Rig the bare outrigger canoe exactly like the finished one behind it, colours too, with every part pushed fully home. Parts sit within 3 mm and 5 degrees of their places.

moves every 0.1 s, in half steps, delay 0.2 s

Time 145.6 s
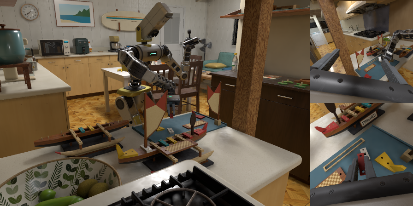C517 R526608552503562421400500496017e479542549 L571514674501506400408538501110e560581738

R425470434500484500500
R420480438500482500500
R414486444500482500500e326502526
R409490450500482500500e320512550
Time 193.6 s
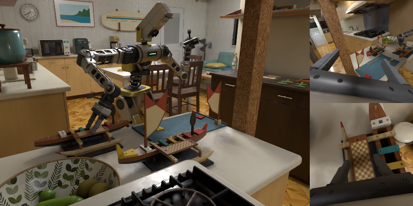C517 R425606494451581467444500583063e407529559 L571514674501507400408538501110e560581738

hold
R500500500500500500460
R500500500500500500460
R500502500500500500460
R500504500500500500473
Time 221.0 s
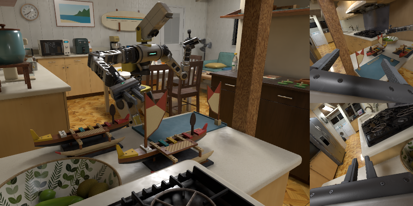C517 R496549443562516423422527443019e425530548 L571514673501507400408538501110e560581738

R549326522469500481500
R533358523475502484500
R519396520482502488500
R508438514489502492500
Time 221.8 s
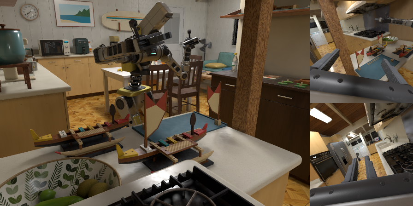C517 R514498450562480424428521434019e434523545 L571514674501507400408538501110e560581738

hold
R509500505499498502500
R540500519497488505500
R589500549492474510500
R639508583489458517500
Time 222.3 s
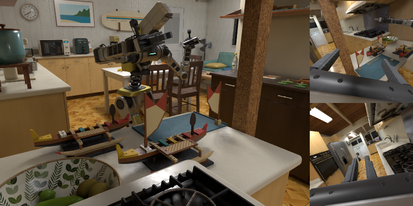C517 R515498450563480425428521434019e434523545 L571514674501507400408538501110e560581738

R678526620487444525500
R701546658487434532500e580504491
R705574692488426539500e594512495
R687602717489424544500e598518499
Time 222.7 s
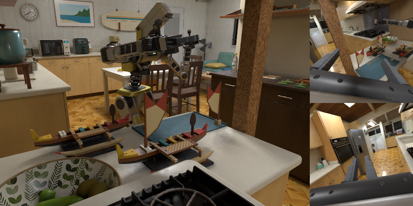C517 R548501472587486454454505411019e444522544 L571514674501507400408538501110e560581738

R657620730492424548500e598524508
R621632728493428551500e599528515
R584634713493434551500e593530521
R550624687492444548500e584530526 Le504500502
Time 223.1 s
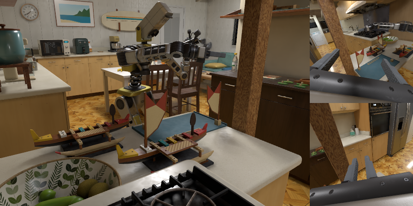C517 R586524519598517508509492401019e464526544 L571514674501507400408538501110e560581738

R526606653493454542500e570526527
R511584618493466533500e555522524
R503558582495476525500e539522521
R499534547497486514500
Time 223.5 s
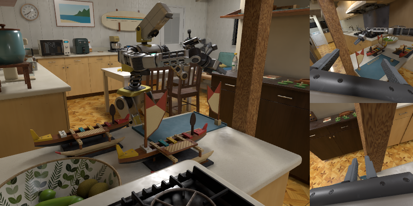C517 R596549556577548541548497413019e482532549 L571514674501507400408538501110e561581739

R498512517499494506500
hold
hold
hold
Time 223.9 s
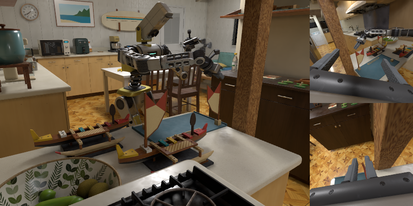C517 R596555565569556547556500417019e488535552 L571514674501507400408538501110e560581738

R502512501500502500506
R503524504
R504534505498500499500
R509536505
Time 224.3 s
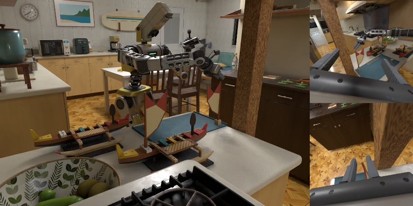C517 R596556565569556546556500417025e488535552 L571514674501507400408538501110e560581738

R510536508
R510532508
R506524506
R505516503
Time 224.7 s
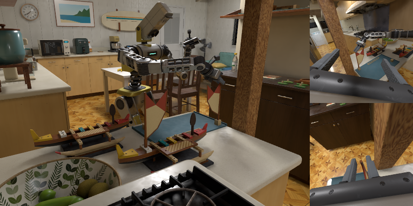C517 R598565567569556546556499417025e489539553 L571514674501507400408538501110e560581738

R504512502
R502508501
hold
hold
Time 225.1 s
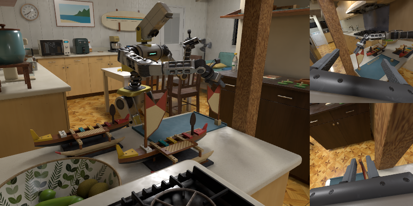C517 R599568567569556546556499417025e490541553 L571514674501507400408538501110e560581738

hold
R502500501500500500475
hold
hold
hold
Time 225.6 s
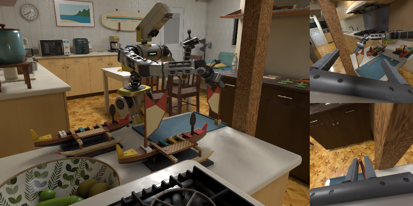C517 R599568567569556546556499417006e490541554 L571514674501507400408538501110e560581738

R500492500
R500480500
R500464500
R498452499
R493448496500502500500
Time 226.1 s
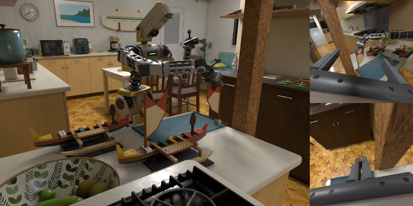C517 R599566567569556546556500417006e490540554 L571514674501507400408538501110e560581738

R485454490
R468464480500508500500
R448472474500516500500
R429476463500524500500
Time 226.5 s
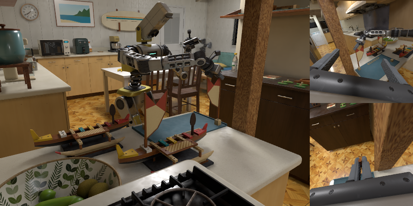C517 R597556566569556545555499416006e489535552 L571514674501506400408538501110e560581738

R414482457500530500500
R409486454500536500500
R409488454502536501500
R411490458502536501500
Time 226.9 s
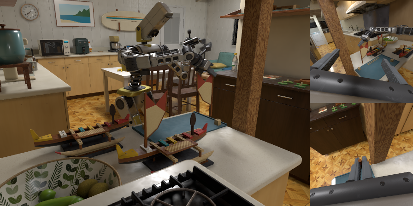C517 R583551559576556532540499408006e470532545 L571514674501506400408538501110e560581738

R415492460500538500500
R418492462500538500500
R423494462502536501500
R423496462502536501500
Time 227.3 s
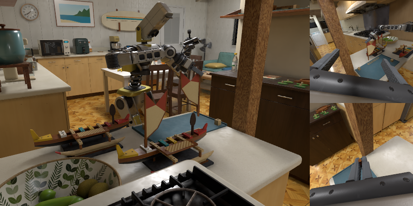C517 R564549549582556510512499401006e447529543 L571514674501506400408538501110e560581738

R423496462502538501500
R423494465500538500500
R425494466499538502500
R427496467501538503500
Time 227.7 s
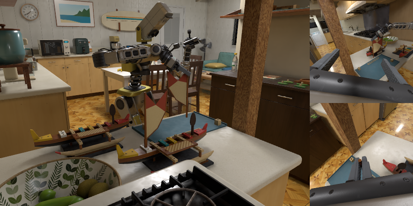C517 R546547541582556487485500401006e430528546 L571514674501506400408538501110e560581738

R427498467502538501500
R427498467500538500500
R427496467500538500500
R426496469500538500500
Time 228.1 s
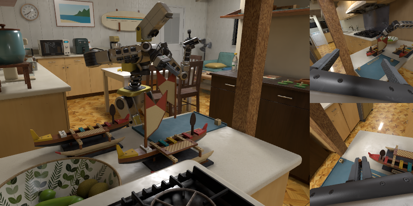C517 R532547535576556467461500408006e418528551 L571514674501507400408538501110e560581738

R425498470502538501500
R425498470502536501500
R427498471500536500500e471508520
R427498471500538500500
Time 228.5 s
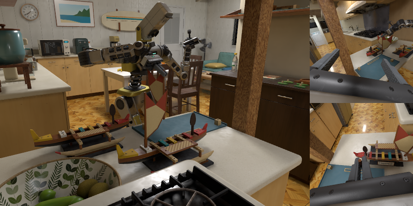C517 R514546527562556445434500425006e409528557 L571514674501507400408538501110e560581738

R426496473500538500500
R426496473499538502500
R423498474501538503500
R425498475502538501500
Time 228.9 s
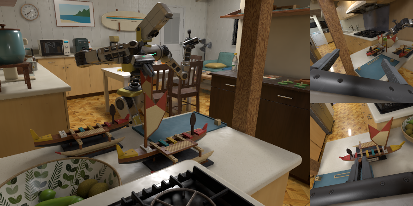C517 R498545521544556430416500446006e403530562 L571514674501507400408538501110e561581739

R423498474500538500500e484506516 Le498500499
R422498476500538500500e483506518
R421498477500538500500e486504517
R421498477500538500500e487502516
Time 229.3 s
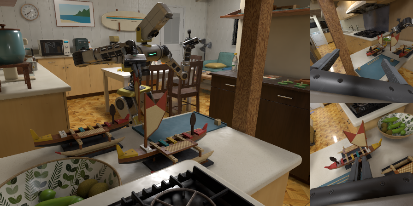C517 R481545515523557421404500472006e399530566 L571514674501506400408538501110e561581739

R421498477500538500500e488502514
R419498476500538500500
R418498478502538501500
R416498479502538501500
